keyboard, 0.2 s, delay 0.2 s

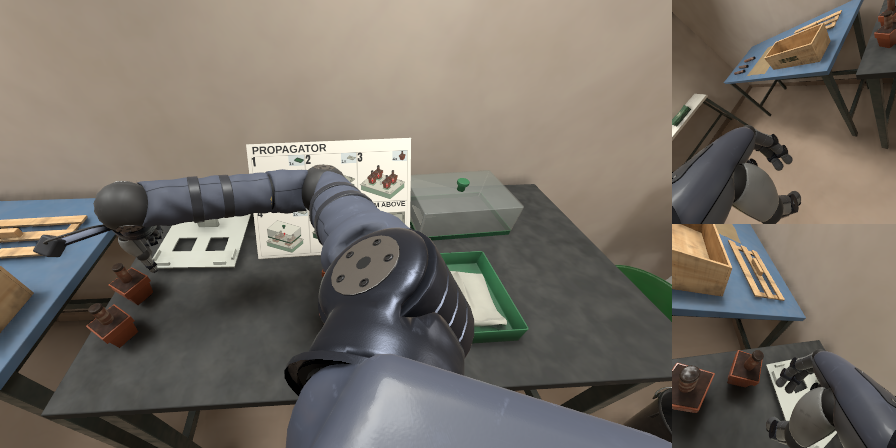R -393 457 391, -2 100 0, -69 -1 72, 38, tips 15 20 124, 24 73 125, 6 73 125, -10 40 66, -21 39 59. L -444 376 -255, 0 100 0, 84 0 -54, 34, tips 15 -22 124, 24 -72 126, 6 -71 125, -10 -41 66, -21 -39 60. Base. Head -72 42. Camera 600, 0 67 74, 100 0 0

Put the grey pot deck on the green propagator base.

R> d3 f8 w44 e8 x1
